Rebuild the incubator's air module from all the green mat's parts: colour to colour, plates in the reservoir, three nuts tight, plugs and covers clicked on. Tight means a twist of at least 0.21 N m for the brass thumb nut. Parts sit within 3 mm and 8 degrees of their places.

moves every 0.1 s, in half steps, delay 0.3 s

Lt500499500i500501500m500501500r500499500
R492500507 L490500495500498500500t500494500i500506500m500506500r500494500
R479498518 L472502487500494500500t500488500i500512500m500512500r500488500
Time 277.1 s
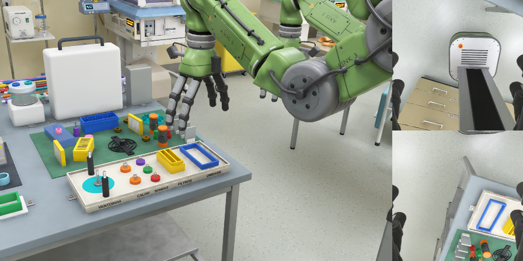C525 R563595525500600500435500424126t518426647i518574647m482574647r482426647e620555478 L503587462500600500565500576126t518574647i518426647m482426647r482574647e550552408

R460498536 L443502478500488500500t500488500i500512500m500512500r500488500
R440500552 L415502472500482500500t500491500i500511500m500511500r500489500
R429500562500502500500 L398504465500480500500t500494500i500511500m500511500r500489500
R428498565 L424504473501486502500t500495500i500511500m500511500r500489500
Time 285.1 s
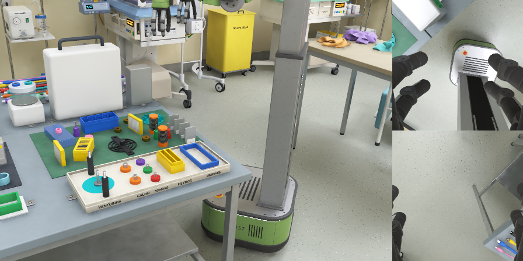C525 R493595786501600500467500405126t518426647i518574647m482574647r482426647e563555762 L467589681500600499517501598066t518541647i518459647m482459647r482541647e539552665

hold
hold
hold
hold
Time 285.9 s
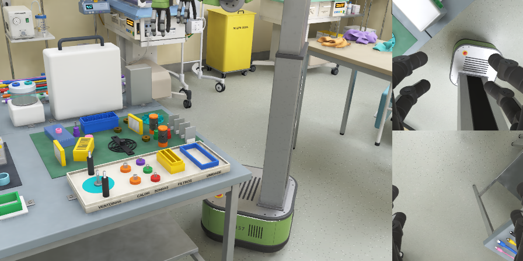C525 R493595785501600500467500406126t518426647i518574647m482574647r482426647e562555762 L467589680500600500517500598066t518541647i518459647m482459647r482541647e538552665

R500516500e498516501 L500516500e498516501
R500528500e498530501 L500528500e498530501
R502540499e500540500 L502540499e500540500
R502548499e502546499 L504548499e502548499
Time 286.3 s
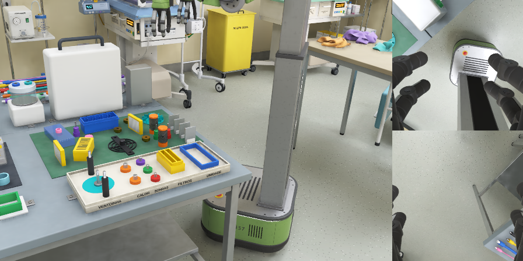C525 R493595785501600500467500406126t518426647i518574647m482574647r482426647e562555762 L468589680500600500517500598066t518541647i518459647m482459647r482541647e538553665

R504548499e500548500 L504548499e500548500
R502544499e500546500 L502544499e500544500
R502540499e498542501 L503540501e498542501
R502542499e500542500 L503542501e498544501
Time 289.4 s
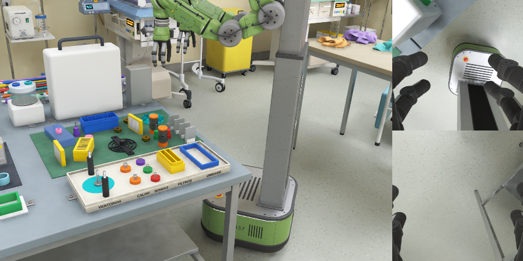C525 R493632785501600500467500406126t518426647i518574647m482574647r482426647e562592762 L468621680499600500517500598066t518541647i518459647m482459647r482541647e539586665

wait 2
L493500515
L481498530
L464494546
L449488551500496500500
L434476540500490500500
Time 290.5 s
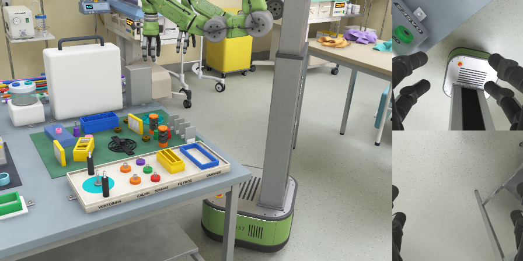C525 R493632785501600500467500406126t518426647i518574647m482574647r482426647e562592762 L454617691501600499512501599067t518541647i518459647m482459647r482541647e525583670

L480488411501482502500
L489494408501482502500
L498500407500480500500
L505500409498480501500
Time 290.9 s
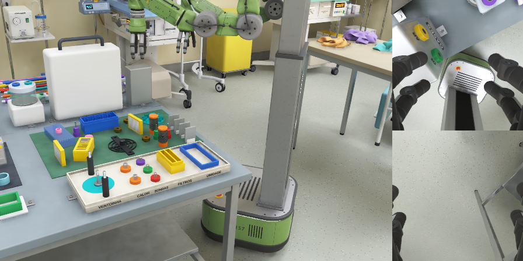C525 R493632785501600500467500405126t518426647i518574647m482574647r482426647e563592762 L443613679501600500498500600067t518541647i518459647m482459647r482541647e514578669

L509502409498480501500
L514504412498480501500
L519504412498480501500
L527506411498480501500
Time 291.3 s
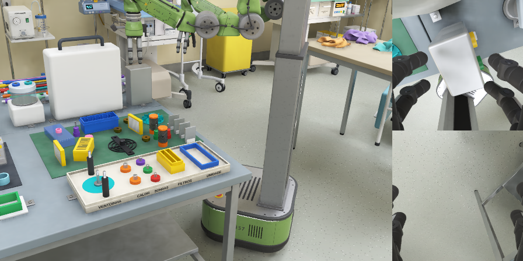C525 R493632785501600500467500406126t518426647i518574647m482574647r482426647e562592762 L442613659500600500483500598067t518541647i518459647m482459647r482541647e514577663

L533508415500482500500
L538510418500482500500
L538512418498480501500
L529514417497482499500
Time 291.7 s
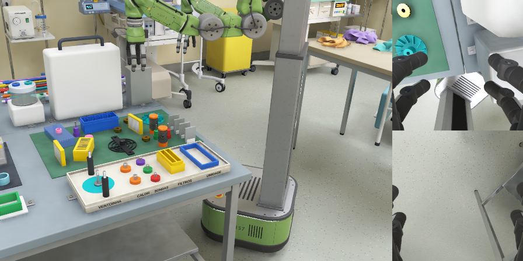C525 R493632785501600500467500405126t518426647i518574647m482574647r482426647e562592762 L446614639500600500468500595067t518541647i518459647m482459647r482541647e516578657

L516520417499484498500
L492524420e477502466
Re500502500 L470526424498496501500e463488463
Re500504500 L451526431e451480461
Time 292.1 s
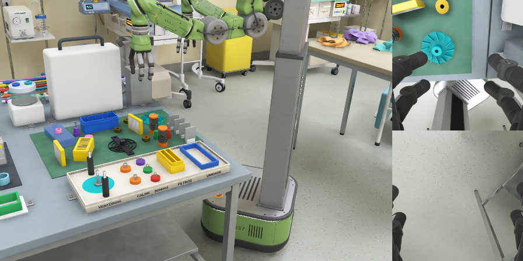C525 R493632785501600500467500406126t518426647i518574647m482574647r482426647e562592762 L453617620500600501455499589067t518541647i518459647m482459647r482541647e519580651

L438528442e443484461
L430530456499498503500e439488463
Re500492500 L427532465e437492468
L428538471497498503500
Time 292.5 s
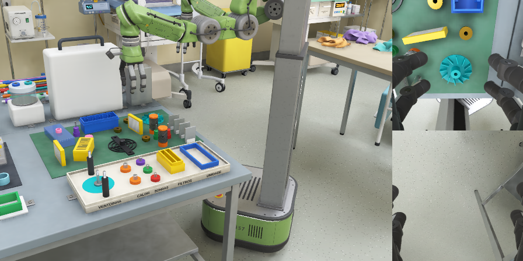C525 R493632785500600500467500406126t518426647i518574647m482574647r482426647e562593762 L445624604501600501452500588067t518541647i518459647m482459647r482541647e511578643

L430546477
L438556482
L446558486
L460548489499498503500
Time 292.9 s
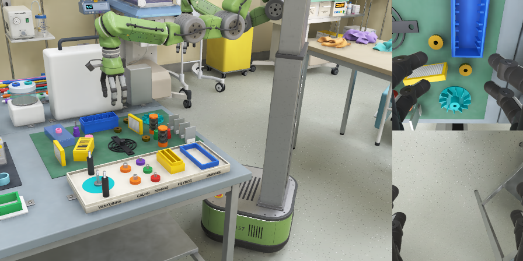C525 R493632785501600500467500406126t518426647i518574647m482574647r482426647e563592762 L429633596501600501450500587067t518541647i518459647m482459647r482541647e497576634

L472532493
L487516500
L497504503
hold
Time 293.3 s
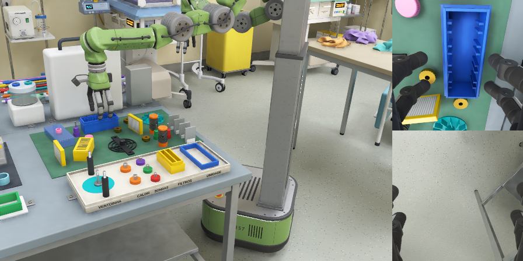C525 R493632785501600500467500406126t518426647i518574647m482574647r482426647e563592762 L418644592501600501449500586067t518541647i518459647m482459647r482541647e486573629

hold
hold
hold
L501496502
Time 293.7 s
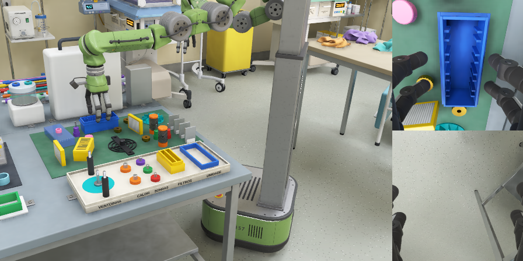C525 R493632785501600500467500406126t518426647i518574647m482574647r482426647e563592762 L417646592500600500449500586067t518541647i518459647m482459647r482541647e484573629

hold
L503496503
hold
hold
L499512503
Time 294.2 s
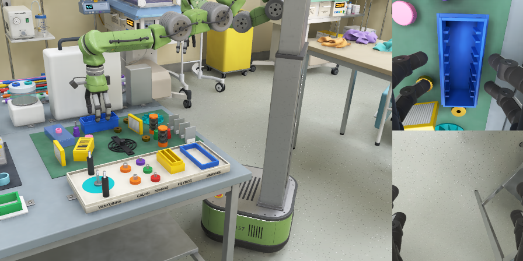C525 R493632785501600500467500406126t518426647i518574647m482574647r482426647e563592762 L417646592500600500450500586067t518541647i518459647m482459647r482541647e484573629

L497526503
L499528503
L501522502
L503510501
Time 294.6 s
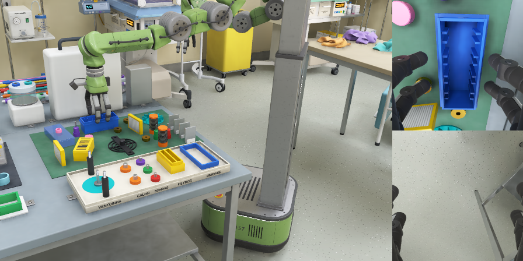C525 R493632785501600500467500406126t518426647i518574647m482574647r482426647e563592762 L417648593500600500450500586067t518541647i518459647m482459647r482541647e484573629

hold
L503498503
hold
hold
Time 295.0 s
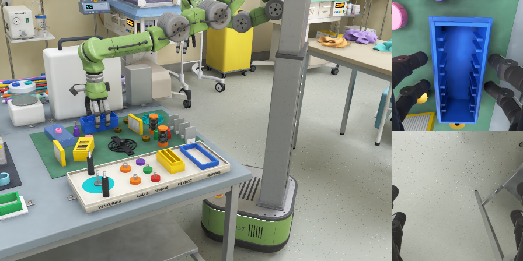C525 R493632785501600500467500406126t518426647i518574647m482574647r482426647e563592762 L416652593500600500450500586067t518541647i518459647m482459647r482541647e483574629

hold
L502496499t500494500i500506500m500506500r500494500
L501496497498502501500t500489500i500511500m500511500r500489500
Lt500492500i500508500m500508500r500492500
Lt500494499i500509499m500509499r500491499
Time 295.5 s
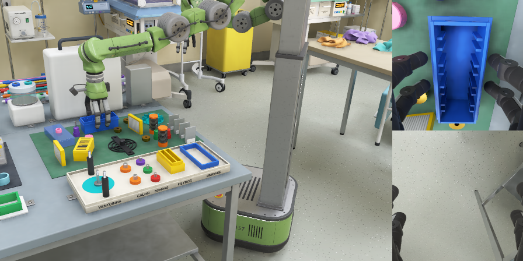C525 R493632785501600500467500406126t518426647i518574647m482574647r482426647e563592762 L416652593500600500450500586066t518541647i518459647m482459647r482541647e483574629

Lt500485496i500523494m500523494r500477494
Lt500475492i500536487m500535487r500465487
Lt500475492i500535487m500533487r500467487
Lt500477493i500533488m500532488
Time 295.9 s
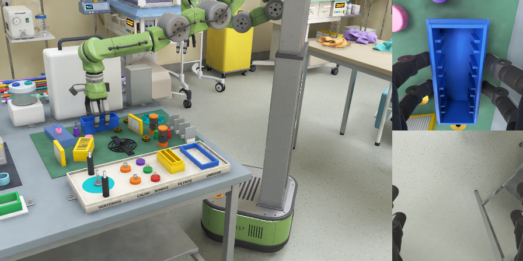C525 R493632785501600500467500406126t518426647i518574647m482574647r482426647e563592762 L416652592500600499450500587051t518533647i518466647m482467647r482534647e483574629

Lr500469489
hold
Lm500533488
L503492501
L507474502500498500500
L515450499500494500500
L533422486500486500500
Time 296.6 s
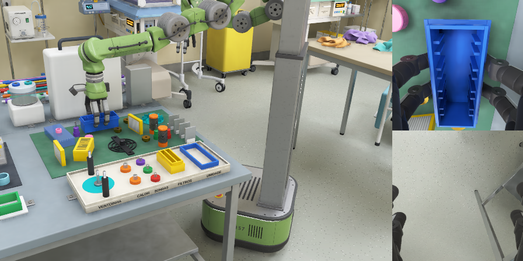C525 R493632785501600500467500406126t518426647i518574647m482574647r482426647e563592762 L416652592500600499450500587044t518530646i518469646m482470646r482530645e483574629

L555402469500476500500
L581412453500462500500
L599436440502452499500
L609460432502448499500
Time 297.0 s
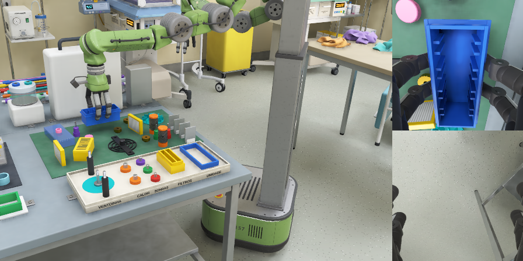C525 R493632785501600500467500406126t518426647i518574647m482574647r482426647e563592762 L419642591500600499446500584044t518530646i518469646m482470646r482530645e487574629

L614476428501444497500
L616488427501442497500
L618492426499444498500
L620496426499444498500
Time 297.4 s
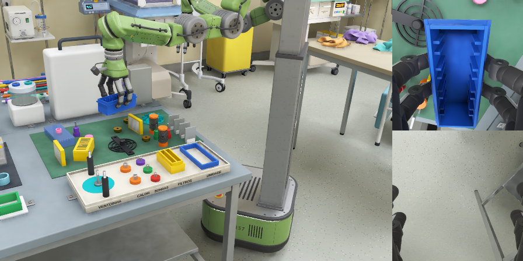C525 R493632785501600500467500406126t518426647i518574647m482574647r482426647e563592762 L438628578499600499421499562044t518530646i518469646m482470646r482530645e499575626

L618498426502442499500
L618498426500442500500
L616500427499444498500
L614510428499446498500
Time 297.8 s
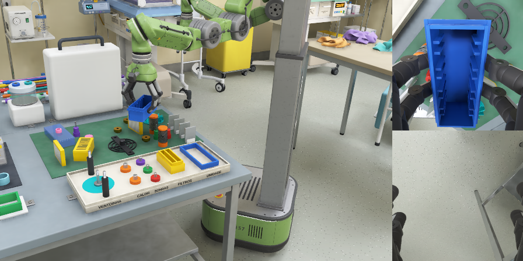C525 R493632785501600500467500406126t518426647i518574647m482574647r482426647e562592762 L463626562499600499403499523044t518530646i518469646m482470646r482530645e512578621

L611522431500446500500
L600540437500450500500
L587558446499458498500
L556560466499474498500
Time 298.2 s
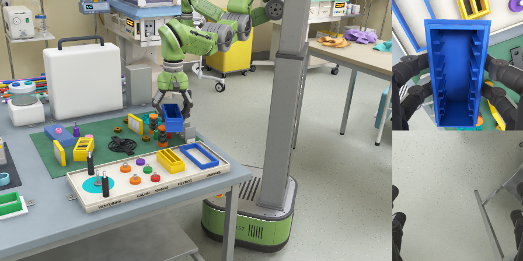C525 R493632785501600500467500406126t518426647i518574647m482574647r482426647e562592762 L488627545499600500402499480044t518530646i518469646m482470646r482530645e522579613

L527550486497488499500
L508526497
L501506502
hold
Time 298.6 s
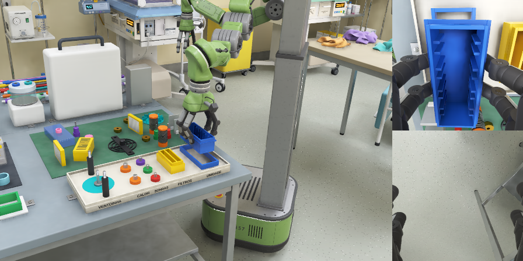C525 R493632785501600500467500406126t518426647i518574647m482574647r482426647e562592762 L506639534500600501413500451044t518530646i518469646m482470646r482530645e529583607

hold
hold
L503500501502502499500
L503502501504502499500
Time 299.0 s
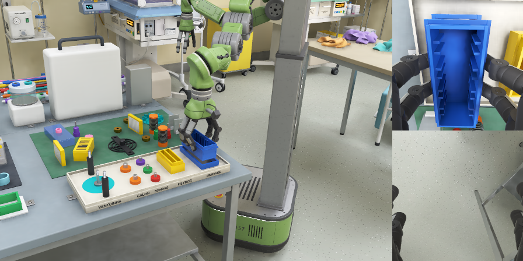C525 R493632785501600500467500406126t518426647i518574647m482574647r482426647e562592762 L507643533500600500413500450044t518530646i518469646m482470646r482530645e530585607

L502504499
L501506502
L501508502
L501508502500500500500
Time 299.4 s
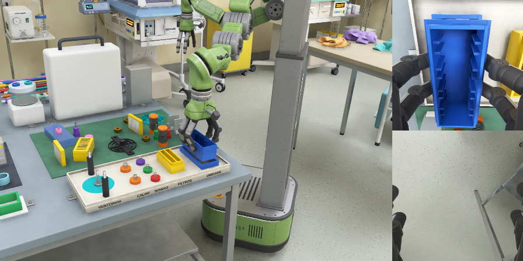C525 R493632785501600500467500405126t518426647i518574647m482574647r482426647e562592762 L507643533501600501413501451044t518530646i518469646m482470646r482530645e529584606

L503508501
L503508501
L503512501
L501516502
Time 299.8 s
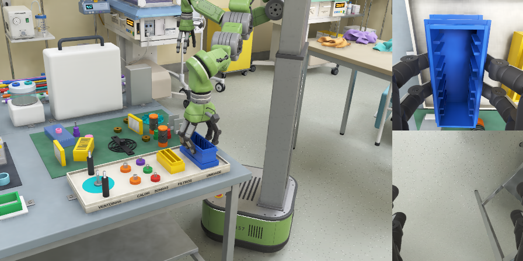C525 R493632785501600500467500406126t518426647i518574647m482574647r482426647e562592762 L507645533501600501413501451044t518530646i518469646m482470646r482529645e529585606

L500500500500500500500t500479493i500534487m500533487r500470490
hold
L502500499
hold
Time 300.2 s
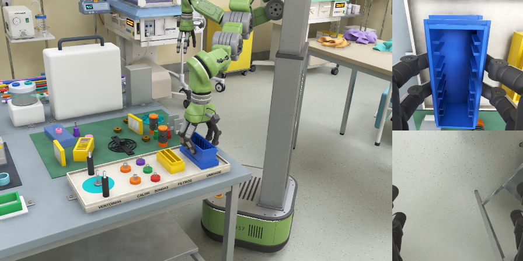C525 R493632785501600500467500405126t518426647i518574647m482574647r482426647e562592762 L507646533500600501413500451044t518529645i518469646m482469646r482529645e529585606

hold
hold
L503498503501500497500
L503496503
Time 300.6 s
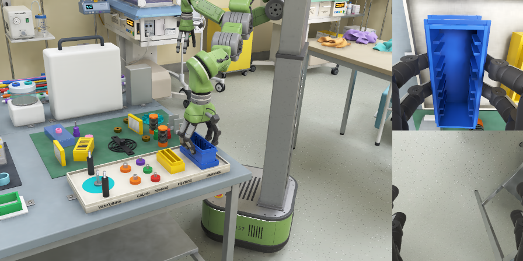C525 R493632785501600500467500406126t518426647i518574647m482574647r482426647e562592762 L506645533500600501413501451044t518529645i518469646m482470646r482529645e529585606

L501490502
L501484502
hold
hold
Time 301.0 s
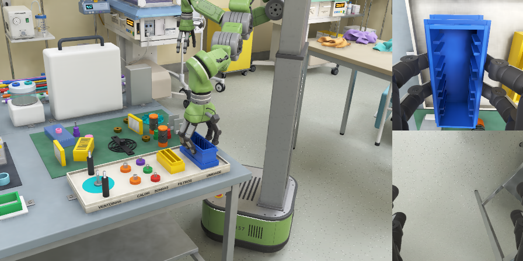C525 R493632785501600500467500406126t518426647i518574647m482574647r482426647e562592762 L507645533501600502413502451044t518529645i518469646m482470646r482529645e529584606

hold
hold
hold
L503500501501502497500
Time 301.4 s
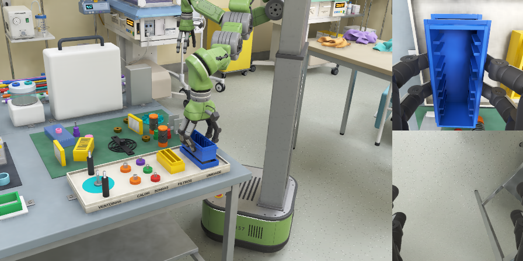C525 R493632785501600500467500406126t518426647i518574647m482574647r482426647e562592762 L507644533501600501413502451044t518529645i518469646m482470646r482529645e529584606

L504502500500502496500
L503504501
L501506502
L501508502
L503508501
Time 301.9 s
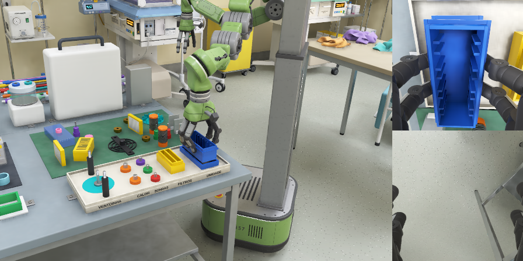C525 R493632785501600500467500406126t518426647i518574647m482574647r482426647e562592762 L507644533503600502413504452044t518529645i518469646m482470646r482529645e529583605

L503508501
L502510499
L502512499
L502500499500500500500
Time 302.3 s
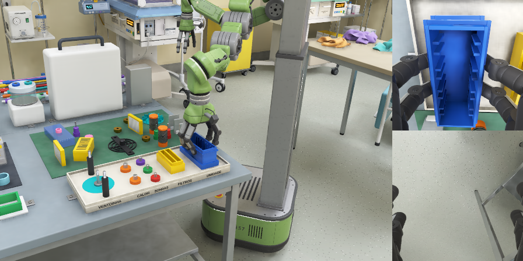C525 R493632785501600500467500406126t518426647i518574647m482574647r482426647e562592762 L507646533503600501413504451044t518529645i518469645m482470646r482529645e528584605

hold
hold
hold
hold
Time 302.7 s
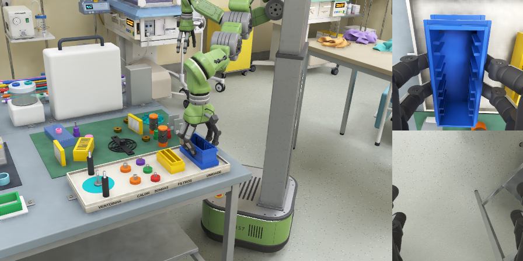C525 R493632785501600500467500406126t518426647i518574647m482574647r482426647e562592762 L507646533504600501413504451044t518529645i518469645m482470646r482529645e528585606

hold
L502494499
L502490499500502500500
L502482499
L502476499
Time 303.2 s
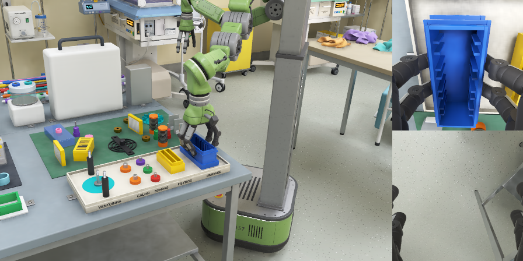C525 R493632785501600500467500406126t518426647i518574647m482574647r482426647e562592762 L507647533504600501413504451044t518529645i518469645m482470646r482529645e528585606

L503484501
Li500533488r500470491
hold
hold
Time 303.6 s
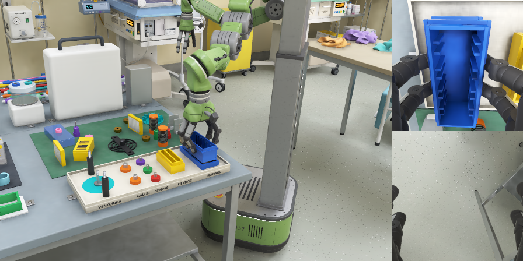C525 R493632785501600500467500406126t518426647i518574647m482574647r482426647e562592762 L507644533504600501413504452044t518529645i518469645m482470646r482529645e528583605

hold
L501500502503500501500
L501502502
L500504500
L501508502
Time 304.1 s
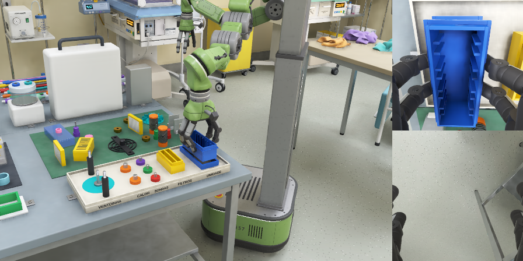C525 R493632785501600500467500406126t518426647i518574647m482574647r482426647e562592762 L507644533504600502412504452044t518529645i518469645m482470646r482530645e528583605

L501508502
L503506501
L500506500
L500510500
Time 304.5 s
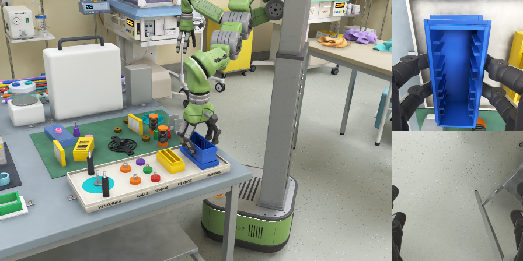C525 R493632785501600500467500406126t518426647i518574647m482574647r482426647e562592762 L507646533504600503412505452044t518529645i518469645m482470646r482529645e528583605

L502512499
L501508497
L500506500
L500504500
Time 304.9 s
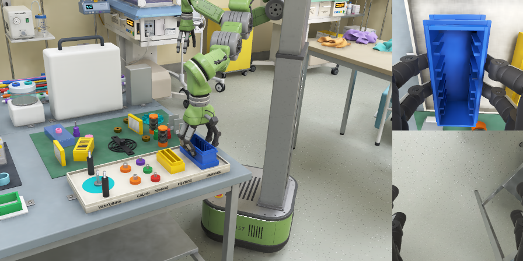C525 R493632785501600500467500406126t518426647i518574647m482574647r482426647e562592762 L507648533504600503413504451044t518529645i518469645m482470646r482530646e528584605

hold
hold
hold
L500498500500500500500t500489497i500518496m500518495r500484497
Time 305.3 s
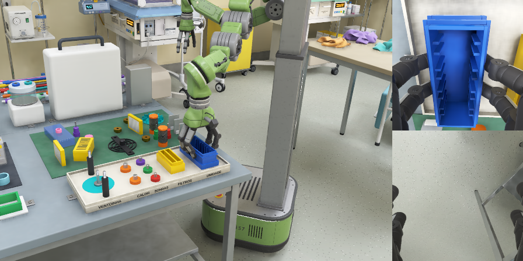C525 R493632785501600500467500405126t518426647i518574647m482574647r482426647e562592762 L507649533503600503413504451044t518529645i518469645m482470646r482529645e528585605

L501496502t500501500i500501500m500501500r500499500
Li500499500m500499500r500501500
Lt500501500i500499500m500499500r500501500
Lt500501500i500499500m500499500r500502500
Lt500502500i500499500m500499500r500502500
Lt500510500i500492500m500492500r500510500
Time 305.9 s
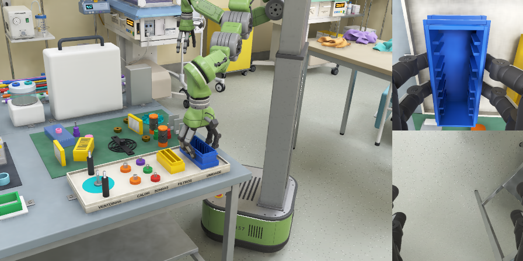C525 R493632785501600500467500405126t518426647i518574647m482574647r482426647e562592762 L507649533503600503413504451048t518531646i518467646m482468646r482531646e528584605

Lt500512500i500489500m500489500
Lt500508501i500492501m500492501r500508501
L503496501i500497501
L503482501m500500501
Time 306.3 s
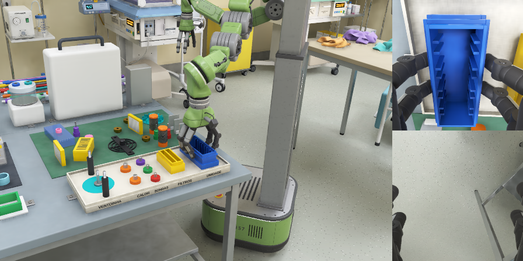C525 R493632785501600500467500406126t518426647i518574647m482574647r482426647e562592762 L507649533503600503413504451054t518534646i518464646m482465646r482534646e528585605

L501466502m500501500
L501460502i500501500
L503462501
L503476501
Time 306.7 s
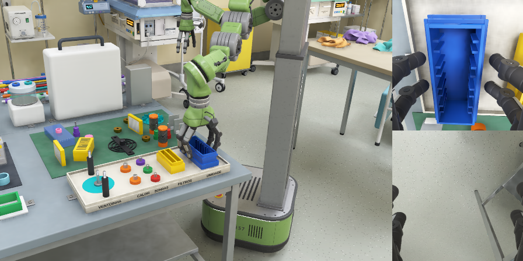C525 R493632785501600500467500406126t518426647i518574647m482574647r482426647e562592762 L507647533503600503413504451069t518542647i518457647m482457647r482542647e528584605

hold
hold
L501484508500492500500t500497500i500503500m500502500r500497500
L499470520500480500500t500492500i500508500m500508500r500492500
